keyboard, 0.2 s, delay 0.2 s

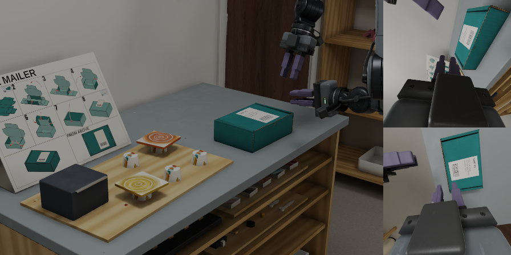R 300 505 1754, -28 91 -31, -75 0 66, 24. L 303 536 1628, -75 17 64, 13 98 -11, 14. Base. Camera 1548, 0 36 93, 100 -1 0

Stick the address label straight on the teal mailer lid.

L> s1
